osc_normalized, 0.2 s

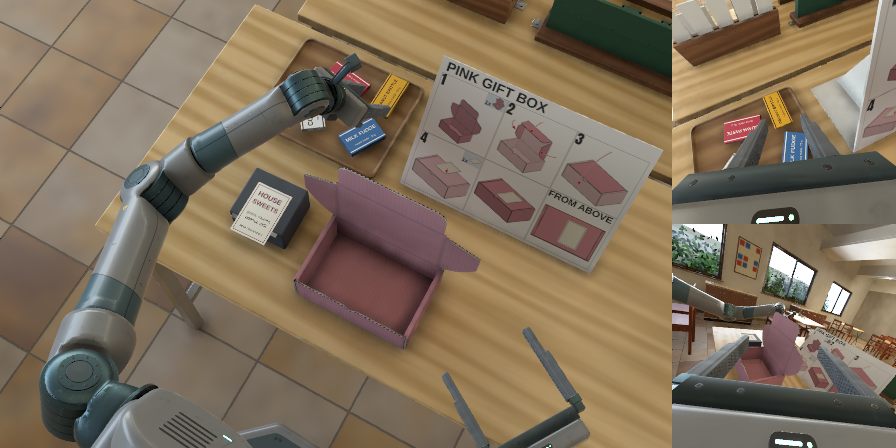R 440 -249 305, 52 85 -7, 85 -51 16, 128. L 855 200 95, 61 -17 -77, -26 -97 1, 61. Base. Camera 90 -230 1486, 32 23 -92, 53 -85 -3

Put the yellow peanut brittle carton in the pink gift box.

[0.002, -0.003, -0.001, 0.000, 0.000, 0.000, -1.00, 0.206, -0.009, 0.004, 0.003, -0.001, 0.223, 0.04, 0.000, 0.000, 0.000]
